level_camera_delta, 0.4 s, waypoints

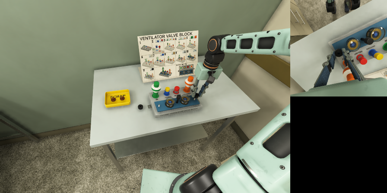R 289 512 474, 0 100 0, -100 0 -4, 28. Base. Camera 610, 0 75 66, 100 0 0

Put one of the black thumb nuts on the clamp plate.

R500504500500497500490 B500500500
